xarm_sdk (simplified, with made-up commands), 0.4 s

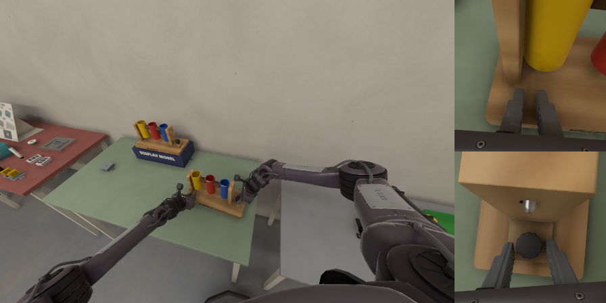R 529 -211 61, 18 35 -92, 90 -44 0, 37. L 638 28 38, 63 -45 -63, -59 -81 0, 14. Base. Camera 134 -26 798, 71 -21 -68, -28 -96 0
right.set_servo_cartesian([529.1, -211.3, 61.2, 179.7, -23.0, 63.8])
right.set_gripper_position(283)
left.set_servo_cartesian([637.7, 27.9, 38.3, -179.9, -50.6, -36.0])
left.set_gripper_position(111)
base.move(0.0, 0.0, 0.0)

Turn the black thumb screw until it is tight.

right.set_servo_cartesian([533.9, -210.7, 60.6, 180.3, -23.1, 96.7])
left.set_servo_cartesian([636.7, 30.4, 32.0, -180.0, -49.8, -36.0])
